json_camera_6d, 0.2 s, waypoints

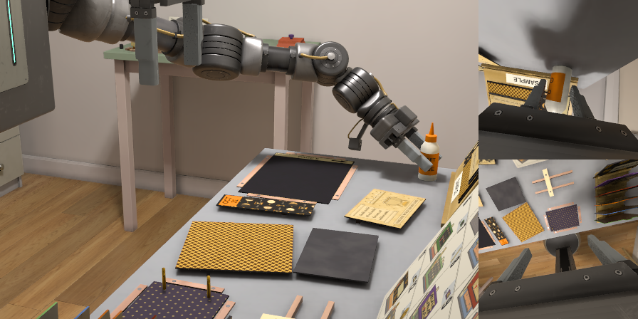R -79 -112 810, 0 95 33, -34 31 -89, 110. L 381 2 1381, 68 70 -24, 56 -27 78, 47. Base. Camera 493, 0 -95 -33
{"right": {"position": [-0.079, -0.112, 0.810], "rotation": [0.941, 0.110, -0.318, -0.337, 0.307, -0.890], "gripper": 0.110}, "left": {"position": [0.381, 0.002, 1.381], "rotation": [-0.482, 0.664, 0.572, 0.558, -0.271, 0.784], "gripper": 0.047}, "base": [0.000, 0.000, 0.000]}

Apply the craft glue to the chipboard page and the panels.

{"right": {"position": [-0.079, -0.112, 0.810], "rotation": [0.941, 0.111, -0.318, -0.337, 0.307, -0.890], "gripper": 0.110}, "left": {"position": [0.382, 0.002, 1.380], "rotation": [-0.487, 0.664, 0.568, 0.555, -0.267, 0.788], "gripper": 0.047}, "base": [0.000, 0.000, -0.001]}
